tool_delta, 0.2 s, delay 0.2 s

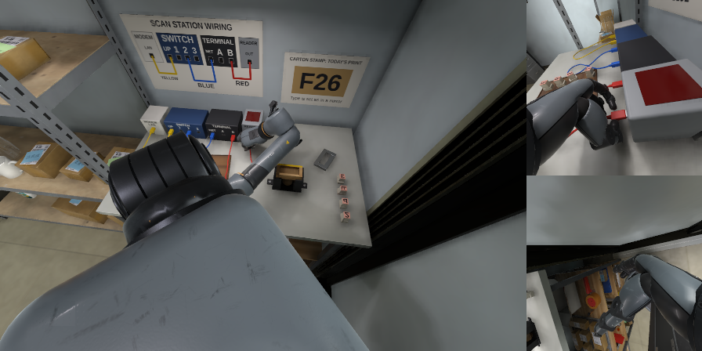R 240 636 -114, -34 26 91, 45 89 -9, 96, tips 17 -13 122, 29 106 123, 6 107 125, -18 107 121. L -51 620 589, 0 93 38, 99 -6 15, 9, tips 17 -29 108, 26 -64 109, 6 -44 73, -13 -40 66. Base. Head 56 56. Camera 655, 0 83 56, 100 0 0

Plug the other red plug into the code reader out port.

R500500500r500500500 L487496499493522501501t500500500i500500501m500500501r500500500 B500500500 E500500
